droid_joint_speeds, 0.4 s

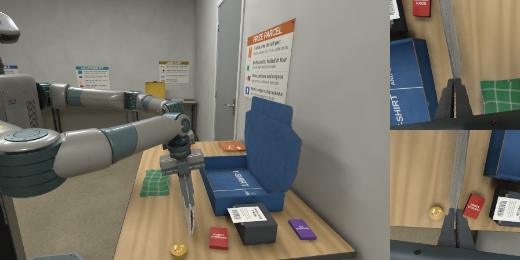R joints 83 40 -83 86 -102 85 -44, 724 -271 902, 16 0 -99, 99 0 16, 5. L joints 86 5 -88 68 -103 86 -26, 724 -47 901, 16 0 -99, -99 0 -16, 5. Torso joints 678. Base. Camera 655 -872 1302, 13 96 -26, 99 -14 1

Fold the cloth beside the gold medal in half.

[-0.14, 0.16, -0.04, 0.37, -0.32, -0.23, 0.27, 1.00, -0.08, 0.10, -0.13, 0.40, -0.32, -0.14, 0.36, 1.00, 0.000, 0.000, 0.000, 0.000]
